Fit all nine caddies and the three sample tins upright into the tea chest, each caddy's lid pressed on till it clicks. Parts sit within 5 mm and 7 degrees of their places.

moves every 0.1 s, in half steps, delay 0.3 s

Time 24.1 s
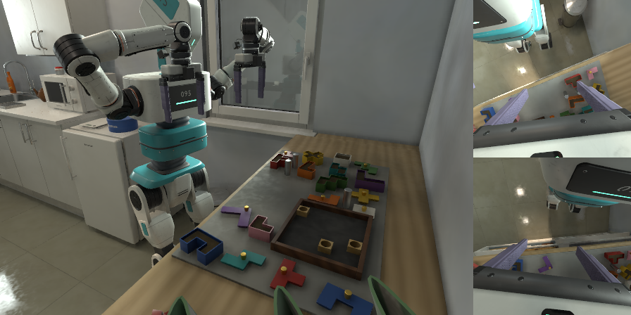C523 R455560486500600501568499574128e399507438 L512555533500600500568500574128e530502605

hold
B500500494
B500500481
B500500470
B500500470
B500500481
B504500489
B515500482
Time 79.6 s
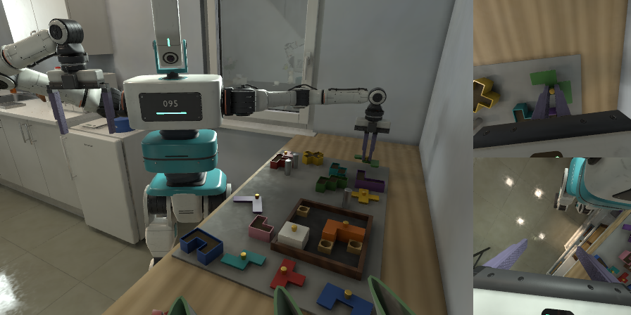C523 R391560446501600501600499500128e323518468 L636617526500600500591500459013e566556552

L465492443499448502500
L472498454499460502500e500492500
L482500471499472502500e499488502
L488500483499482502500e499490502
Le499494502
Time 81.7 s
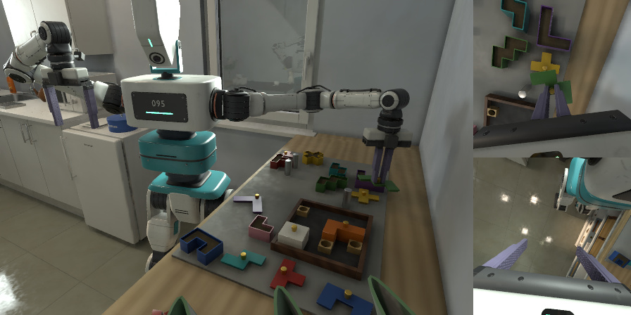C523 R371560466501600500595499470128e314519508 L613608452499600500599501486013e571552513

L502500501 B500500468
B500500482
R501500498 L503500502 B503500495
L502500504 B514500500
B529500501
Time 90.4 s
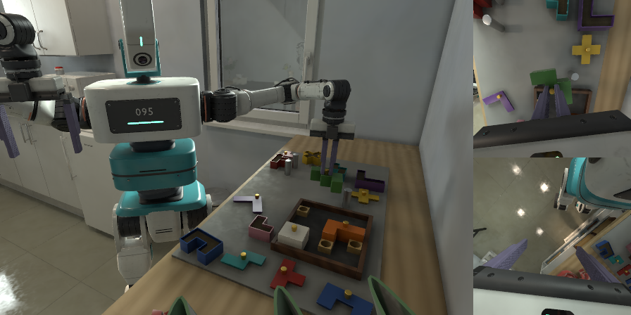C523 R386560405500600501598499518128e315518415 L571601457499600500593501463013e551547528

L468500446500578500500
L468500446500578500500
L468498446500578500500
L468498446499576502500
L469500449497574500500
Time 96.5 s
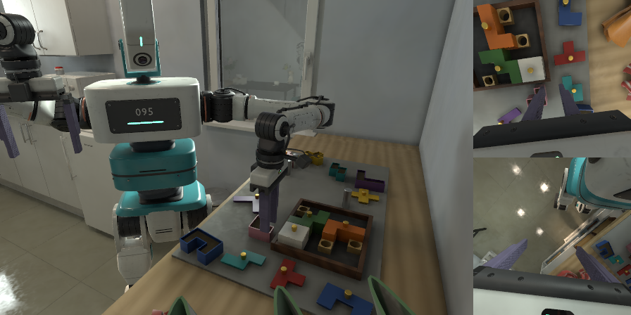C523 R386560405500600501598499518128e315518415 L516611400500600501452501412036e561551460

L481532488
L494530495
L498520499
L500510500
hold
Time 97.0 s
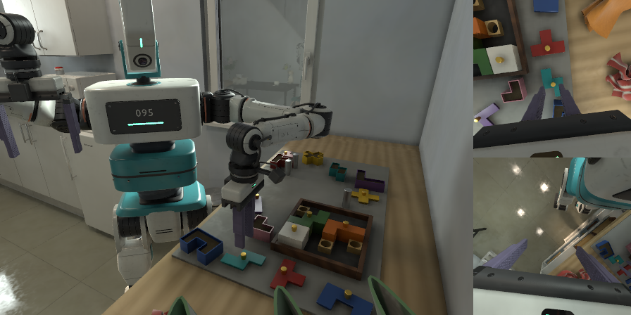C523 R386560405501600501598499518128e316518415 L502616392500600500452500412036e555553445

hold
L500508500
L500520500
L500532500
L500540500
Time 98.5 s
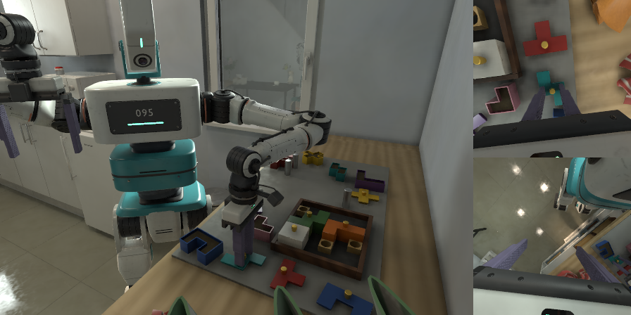C523 R386560405501600501598499518128e315518415 L502628392500600500452500412036e555558445

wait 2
L500488500
L502470504500498500500
L510446513500494500500
L522428524500490500500
L537432541500484500500
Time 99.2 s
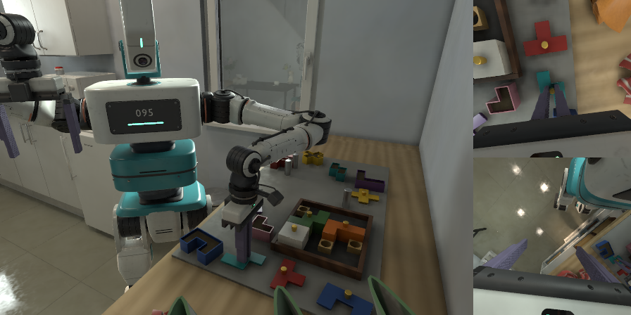C523 R386560405500600501598499518128e316518415 L502627392500600500452500412013e555558445

L549448558503478500500
L563470573503472500500e534480591
L571488585502466501500
L576498591502464501500
L578502592503466500500
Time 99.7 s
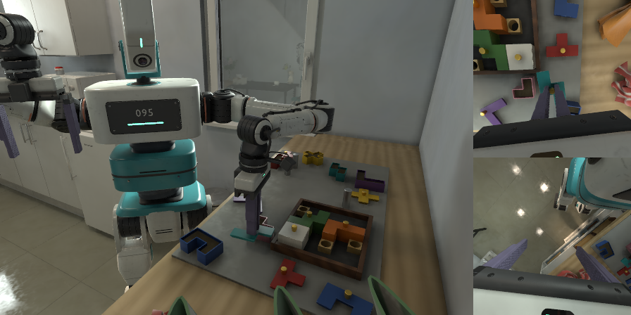C523 R386560405501600501598499518128e315518415 L510611401500600500464500407013e560552456

L578500592501466498500
L576500591501464498500
L576500591503464500500
L579500591503464500500e462494619
L579500591501464498500
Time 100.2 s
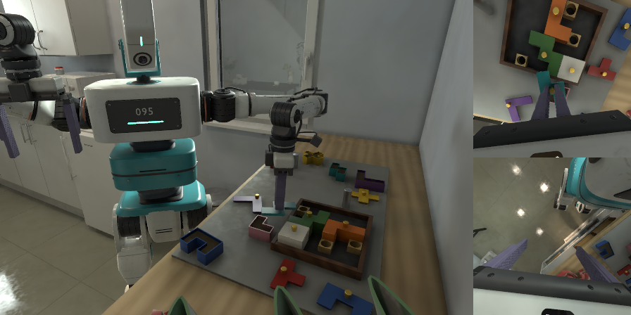C523 R386560405501600501598499518128e315518415 L531610425499600499496499400013e565548493

L576500591501466498500
L576500591501466498500
L579500591501464498500e443496575
L579500591503464500500e448500561
L576500591501464498500e451502551
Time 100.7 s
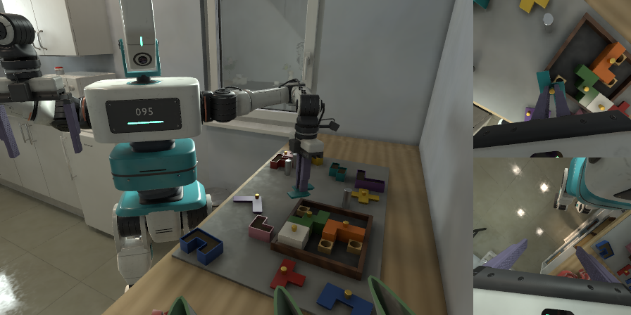C523 R386560405501600501598499518128e315518415 L552610451499600500530500405013e552546526

L578500590501464498500
L578500590501466498500
L578500592501466498500
L578498590501464498500e481502515
L573498586501466498500
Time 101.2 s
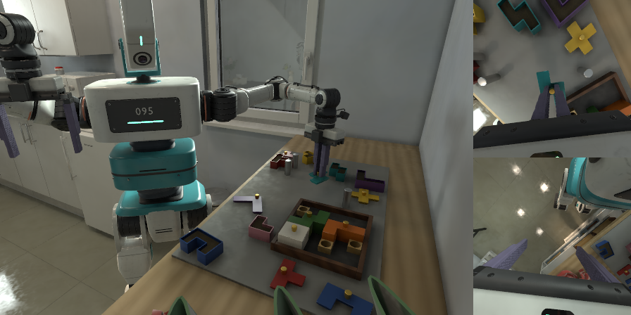C523 R386560406501600501598499518128e315518415 L573610476499600500561500421013e538545542

L567500577501470498500
L555500563501476498500
L542500547501480498500
L527504528501488498500
L513508513
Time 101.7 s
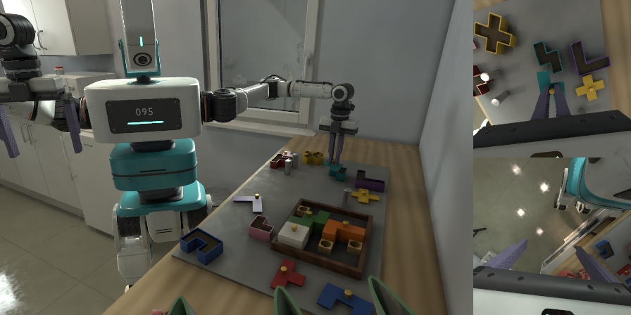C523 R386560405501600501598499518128e315518415 L591610498499600500581500442013e534545546

L505508504501498498500
L500506500
L500504500
hold
hold
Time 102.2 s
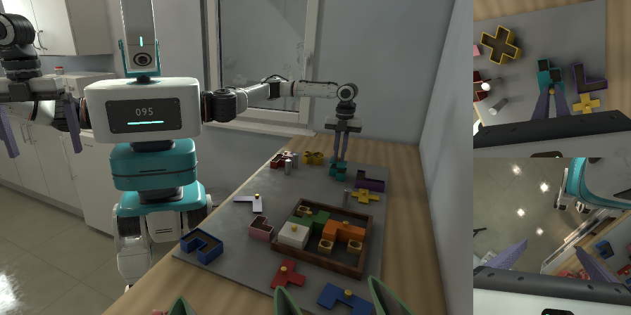C523 R386560405501600501598499518128e315518415 L600611508500600500588500453013e534545545

hold
L504506505
L507514513
L513516523
L515516529
L513516525
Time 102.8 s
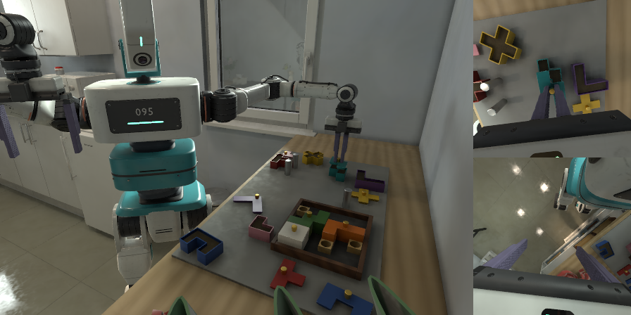C523 R386560405501600501598499518128e315518415 L600612508500600500588500453013e534545545

L509516517
L506516509
L500516503
L500514500
L500514500
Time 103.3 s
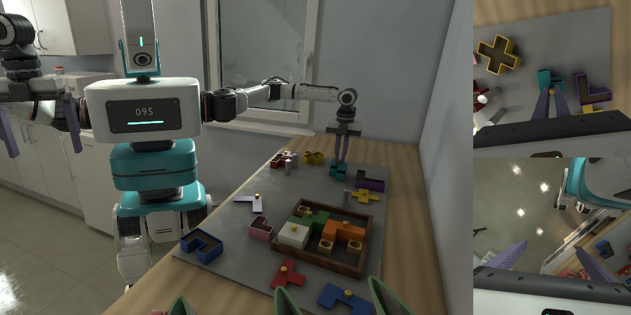C523 R386560405501600501598499518128e315518415 L603617514500600500588500453013e535547545

L500514500
L500514500
L500516500
L500520500
L500520500
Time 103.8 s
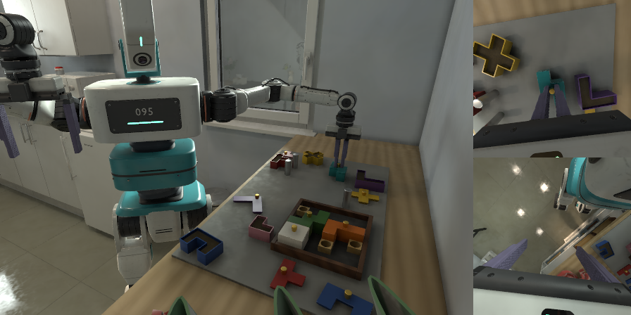C523 R385560405501600501598499518128e315518415 L603621515500600500588500453013e535548545

hold
L502520501
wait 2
L500506500
L500490497
L497456485e500494500
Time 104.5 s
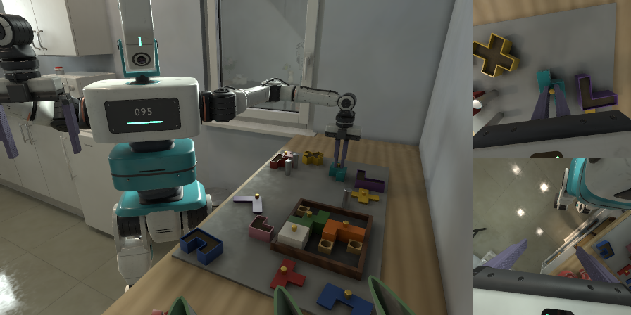C523 R385561405501600501598499518128e315518415 L603621515500600500588500453013e535548545

L489424469e506482495
L483420447500502500500
L479430426
L472454405
L467478392
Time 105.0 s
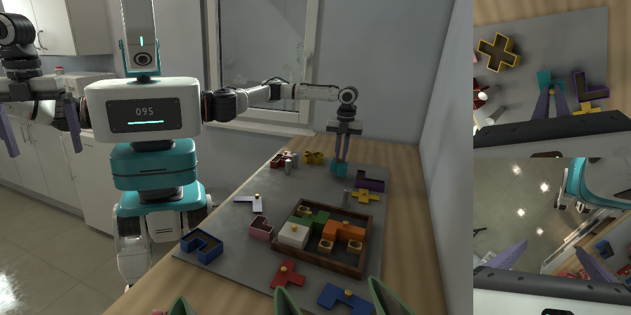C523 R386560405500600501598499518128e315518415 L602612511500600500588500453013e535546545

L466492386
L467498384
L466500383e545510451
L465500385
L465500385499502502500
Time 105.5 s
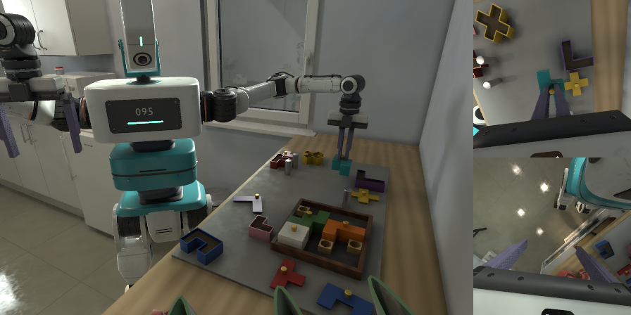C523 R386560405500600501598499518128e315518415 L595601485501600501588500452013e542542538

L465500385
L467500384
L467500384
L466500386
L466500386
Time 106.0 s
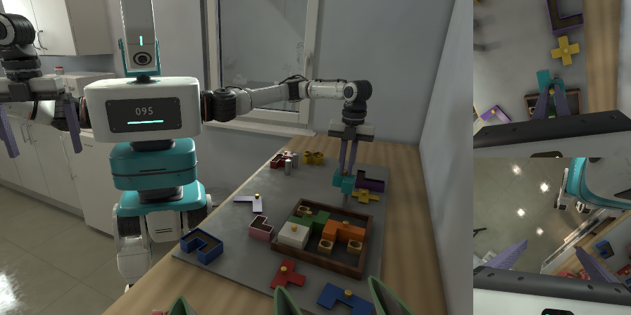C523 R386560405500600501598499518128e315518415 L586601456500600501587500452013e555543521

L465500385
L466500386
L467498392
L468500400498502499500
L475500418
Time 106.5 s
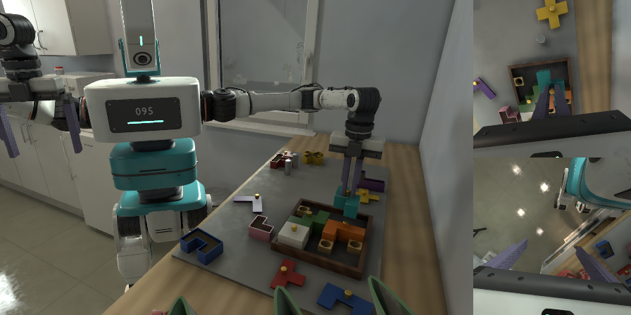C523 R386560405500600501598499518128e315518415 L576602421499600501587501452013e564548493

L483504439
L491514463e495502471
L495522481e499498489
L498522493
L501516498
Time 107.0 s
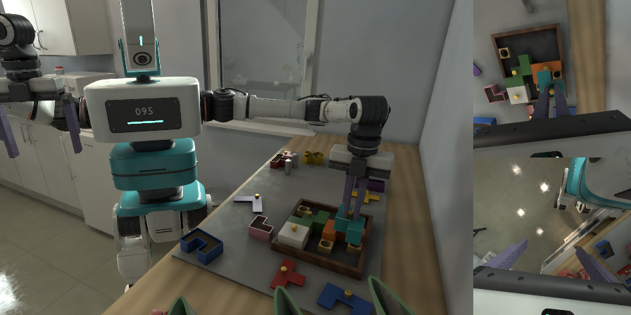C523 R386560405500600501598499518128e315518415 L569602398500600501587500451013e564552469

L502508501
hold
hold
hold
L500502500499498502500
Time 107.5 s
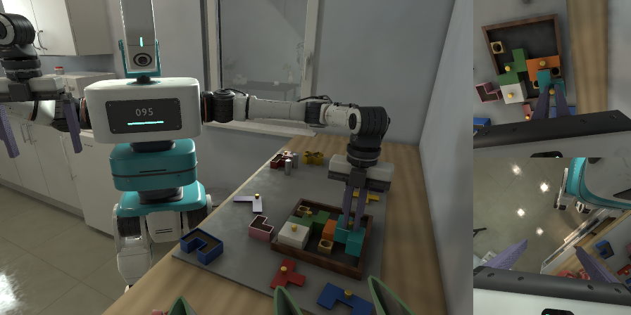C523 R386560405501600501598499518128e315518415 L568607394500600500587500451013e563552468

L500506500498498503500
L500508500495498504500
L498510499493498502500
L498510499496500502500
L500510500
L500510500
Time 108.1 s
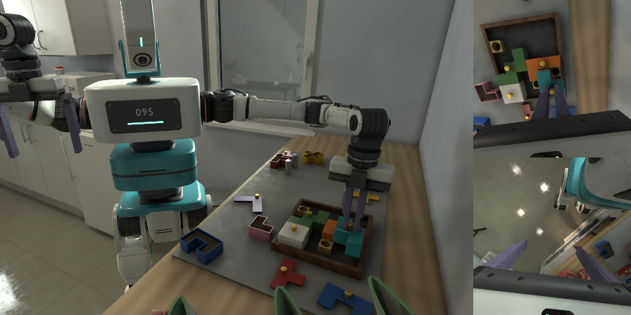C523 R386560405500600501598499518128e315518415 L568608394498600498588500452013e564552469

L500510500
L500510500
L500510500
L500510500
L500510500
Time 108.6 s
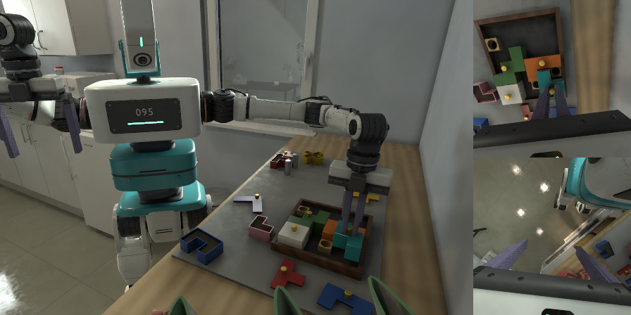C523 R386560405500600501598499518128e315518415 L568611394497600496588500452013e564553471

L500508500
L500508500
L500510500
L500510500
L498510499
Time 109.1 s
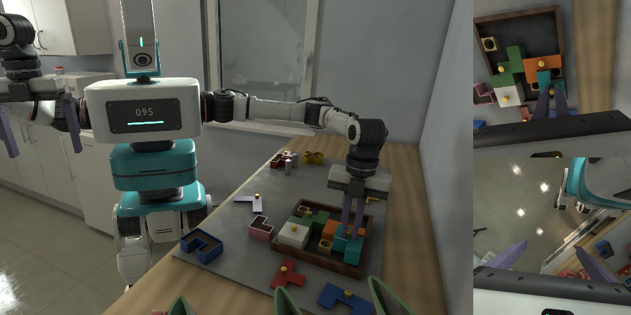C523 R386560405500600501598499518128e315518415 L568614394498600496588500452013e564554471

L498514499
L498518499
L498520499
L500508497500500500511
hold
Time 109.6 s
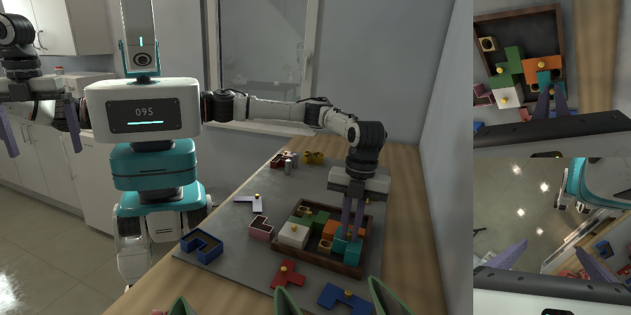C523 R385560406501600501598499518128e315518415 L568616394497600495588500452013e564554472

hold
L500502500
hold
hold
L498494499
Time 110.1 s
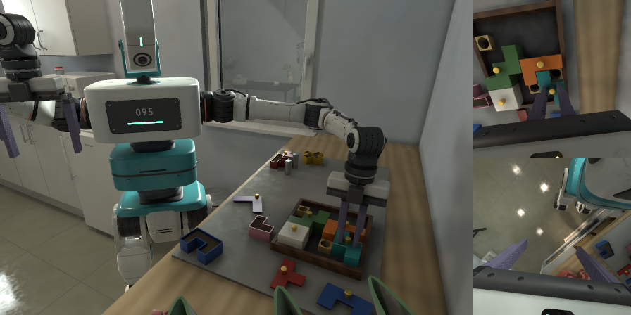C523 R385560406501600501598499518128e315518415 L568618394498600496588500452024e564555471

L498488493
L494486478501500498500
L488488460501498498500
L479494439503498500500
L474498422501498498512
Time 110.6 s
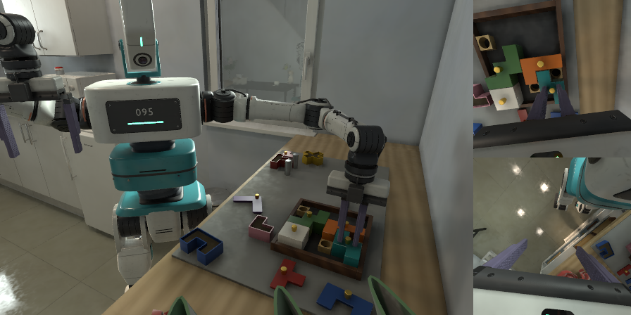C523 R386560405500600501598499518128e315518415 L568617393498600496588500452024e564555470

L470500411501498498500
L471500410
L475500423
L483502444500500497500
L491508466500498497500
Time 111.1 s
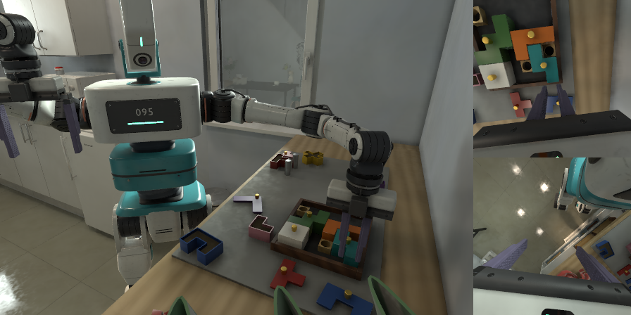C523 R386560405500600501598499518128e315518415 L562616375498600498589501454025e558556451

L496516482501498498500
L499516494501500498500
L500512497
L500506500
hold
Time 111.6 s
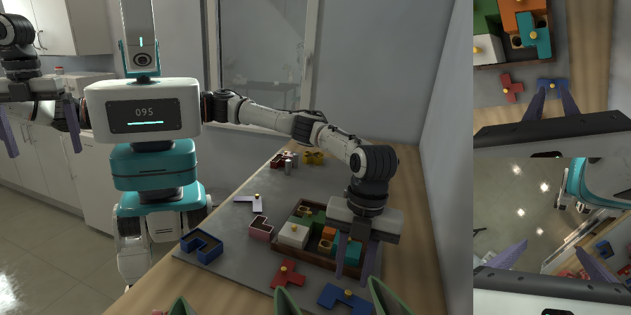C523 R386560405500600501598499518128e315518415 L558617362499600499589501454036e549556436

hold
hold
L500508500
L500518500
L501532498e498506499
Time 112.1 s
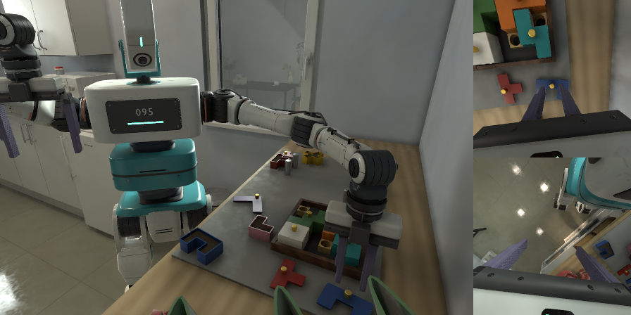C523 R386560405500600501598499518128e315518415 L558619362500600500589500454036e548557436

L501542498
L500536500
L499524502
hold
L500502500
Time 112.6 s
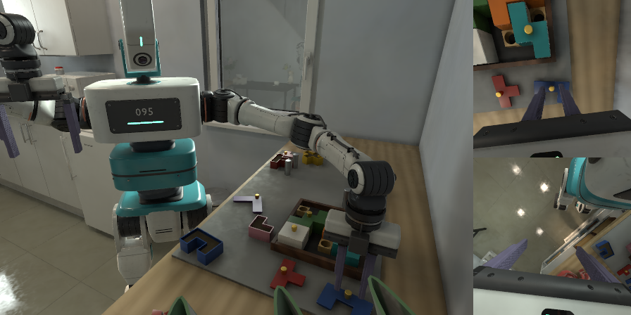C523 R386560405501600501598499518128e315518415 L558625361500600500589500454036e548559436

hold
L500500500500500500464
hold
L500500500
hold
hold
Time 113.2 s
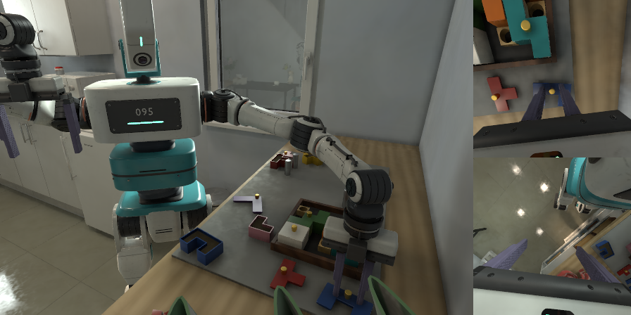C523 R386560405501600501598499518128e315518415 L558628361500600500589500454036e548560436

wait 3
L497486500
L493468502
L477444510
L458426518
L435430529
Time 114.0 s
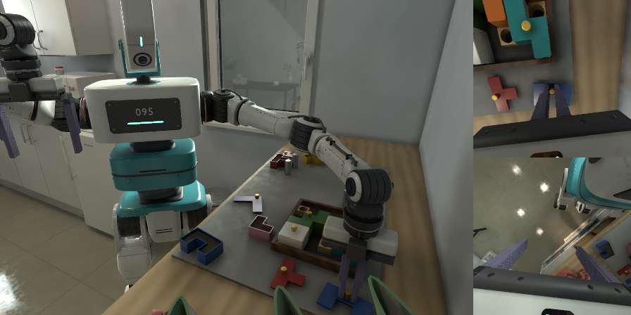C523 R386560405500600501598499518128e315518415 L558627361500600500589500454013e548560436

L415448538502502501500
L399472546e514492518
L391490550503502502500
L387498552503502502500
L384502553
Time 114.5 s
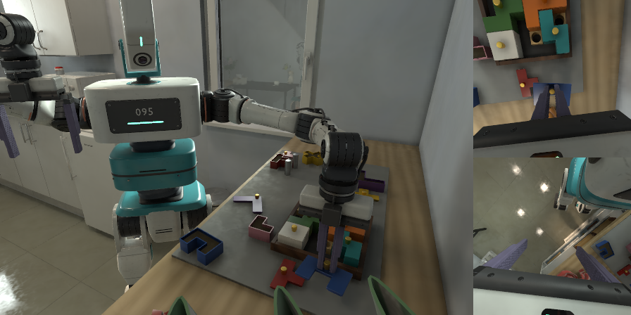C523 R386560405500600501598499518128e315518415 L544611367501600499589499454013e553556442

L386502551502502501500
L386500551
L386500551502502504500e482504474
L384502550e476502466
L390502549502502501500
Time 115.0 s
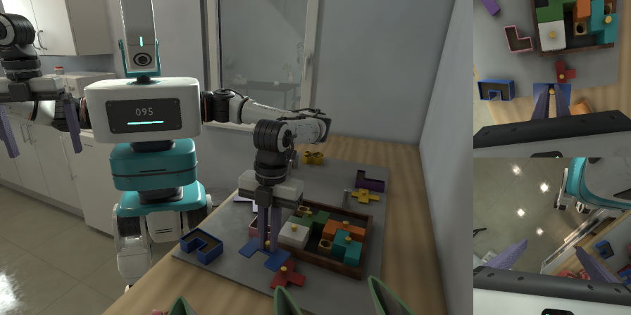C523 R386560405500600501598499518128e315518415 L513610381501600499588499452013e553557443

L396502547
L415500538502502501500e468496460
L435500529e477482470
L461504518e482488481
L481508508e493496492
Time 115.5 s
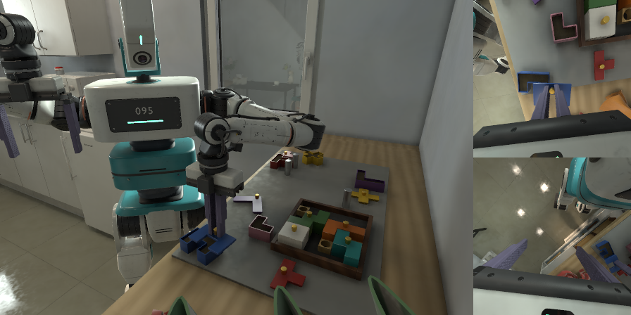C523 R386560405500600501598499518128e315518415 L483610394501600499587499451013e545559433

L490510503
L497506500
hold
hold
L500502500
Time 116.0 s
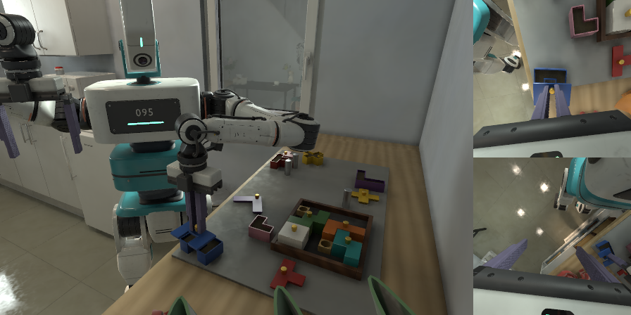C523 R386560405500600501598499518128e315518415 L473611399500600500587500450013e541556428

hold
L500500500
hold
L503502502500502500500
L506510509
L509516517
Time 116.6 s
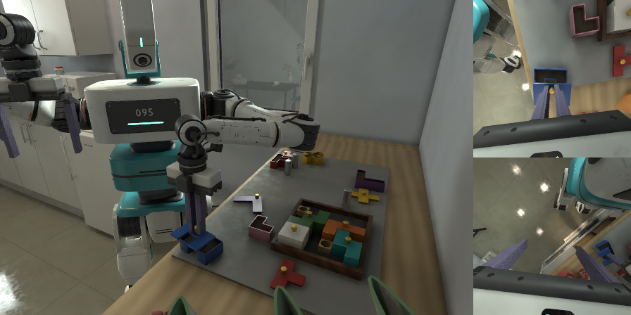C523 R386560405500600501598499518128e315518415 L473612399500600500587500450013e541557428

L515516527
L517514528
L513514523
L507516513
L504518505
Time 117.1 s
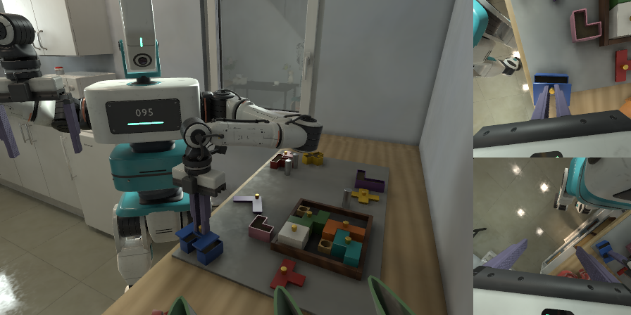C523 R386560405501600501598499518128e315518415 L476615403500600500586500450013e544558431

L502518501
L501514498
L500512500
L500514500
L500514500
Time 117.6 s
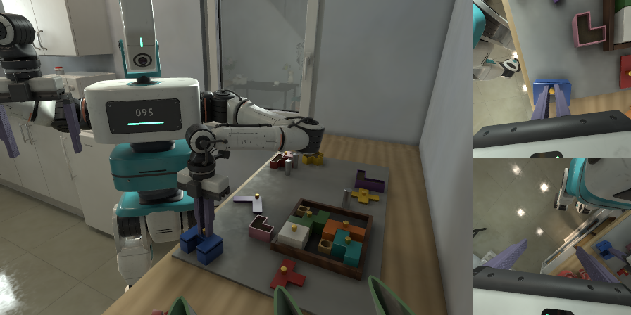C523 R386560405501600501598499518128e315518415 L477620406500600500586500450013e546560434

L500518500
L500520500
hold
L500520500
hold
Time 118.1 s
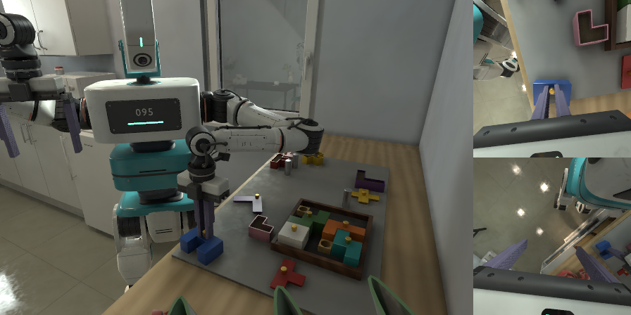C523 R385560406501600501598499518128e315518415 L477621406500600500586500450013e546561434

hold
L501506498
L504490501500502500500
L516456502500506500500
L532424504500512500500
L555420507500520500500
L576430510500526500500
L596454513500534500500
